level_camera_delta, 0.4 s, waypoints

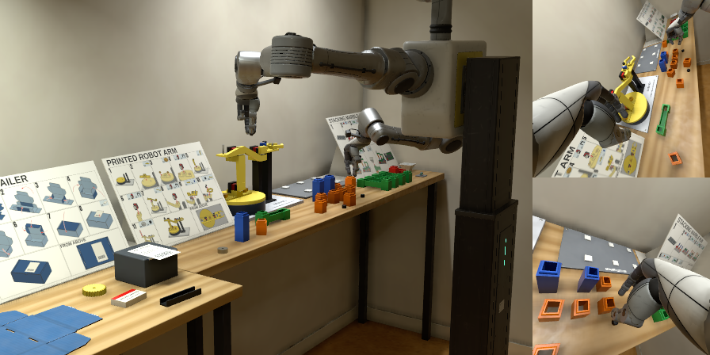R 323 501 2612, -1 100 -1, -32 1 95, 15, tips 15 29 134, 17 73 135, 7 47 80, -11 44 71. L -48 282 2168, 0 100 0, 12 0 -99, 20, tips 16 -32 134, 25 -68 135, 7 -69 135, -11 -44 71. Base. Camera 604, 0 20 98, 100 0 0

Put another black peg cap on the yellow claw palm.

R546554512501513499501t500500500i500500500m500500500r500500500 L500500500500500500501t500501500r500500499 B500500500
